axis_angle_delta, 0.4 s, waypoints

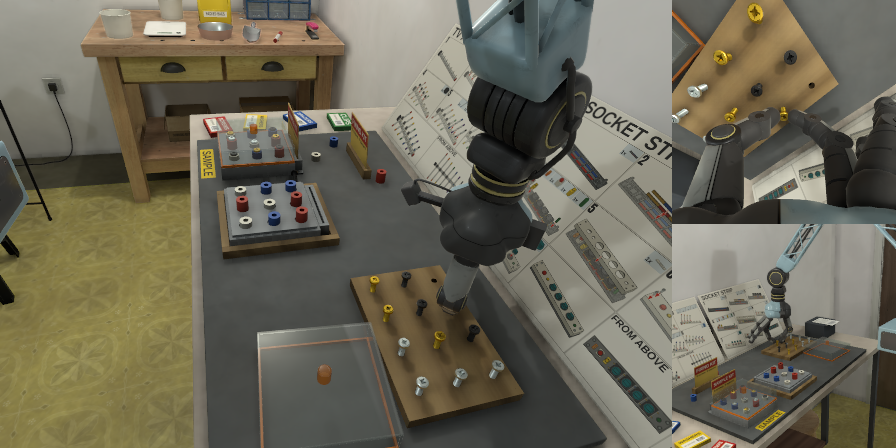R 701 124 63, 3 4 -100, 65 76 5, 9, tips 0 -17 175, 30 118 163, 0 15 177, -30 118 163. Camera 434 -233 483, 19 77 -61, 98 -18 7

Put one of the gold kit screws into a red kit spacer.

position: -0.2 0.2 2.9; gripper: 0.0; thumb: 0.0 0.7 -0.3; index: 0.0 -1.3 0.9; middle: 0.0 -1.1 -0.4; ring: 0.0 -1.3 0.9
